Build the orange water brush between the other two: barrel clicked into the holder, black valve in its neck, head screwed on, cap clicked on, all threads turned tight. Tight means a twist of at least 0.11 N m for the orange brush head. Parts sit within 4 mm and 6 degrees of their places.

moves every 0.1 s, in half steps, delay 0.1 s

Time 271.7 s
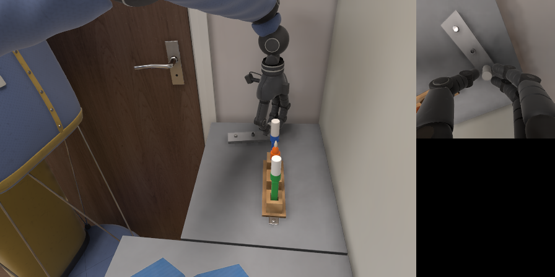C536 R537635445500600500564500577025t500476676i515523678m485523678e477506361

hold
R499498502t500504500i500496500m500495500
R499498504498498499500
Rt500504500i500496500m500495500
R499498502t500504500i500496500m500495500
Rt500504500i500496500m500495500
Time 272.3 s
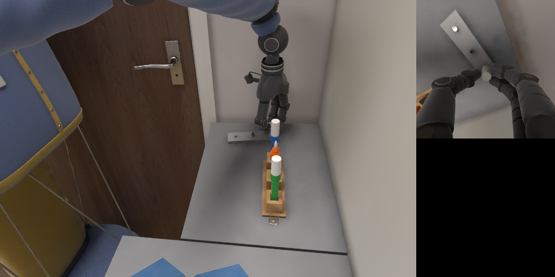C536 R537635445500600499564500577016t500480676i515519678m485518678e477506362

Rt500504500i500496500m500495500
Rt500501500i500495500m500494500
Rt500499500i500501500m500498500
Rt500511496i500492497m500492497
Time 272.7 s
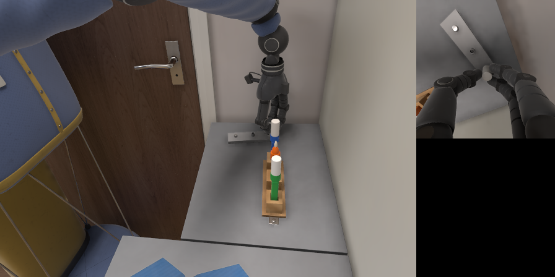C536 R537635445500600500564500577011t500481677i515516678m485513679e477506362

Rt500523489i500484493m500484492
Rt500525488i500482492m500483491
Rt500519491i500484493m500485493
R497496500t500520491i500482493m500484493
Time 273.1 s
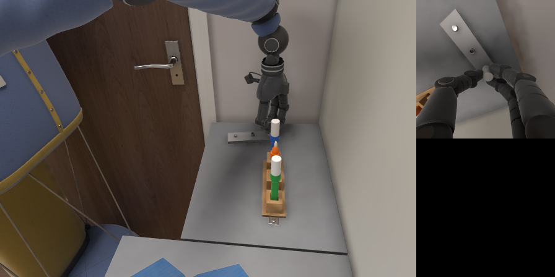C536 R537636445500600500564500577005t500486675i515515677m485512678e477506362

R497488500m500483492
R500476500t500521490i500481492
R504450493501496498500t500522489m500482492
R510424479501490498500e484452479
